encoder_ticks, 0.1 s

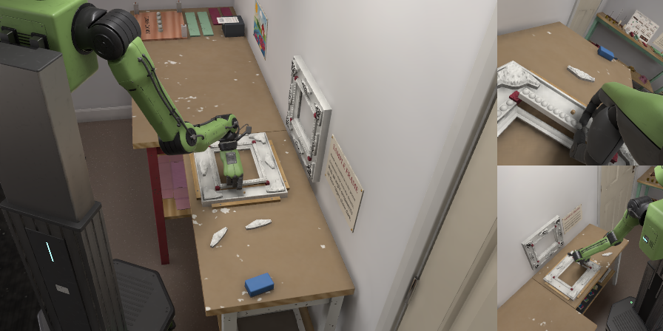R joints 3 23 69 -99 145, 303 -438 31, 7 -3 -100, -87 -49 -4, 3, tips 18 34 106, 18 59 108, 7 45 63, -10 43 55. Torso joints 889. Base. Camera -885 -830 1171, 74 22 -64, 31 -95 3
2078,2308,2832,918,3698,3,18,34,106,18,59,108,7,45,63,-10,43,55,889,0,0,2048

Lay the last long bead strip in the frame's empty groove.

2078,2305,2825,930,3702,0,18,39,104,19,52,104,7,45,63,-10,43,55,889,0,0,2048
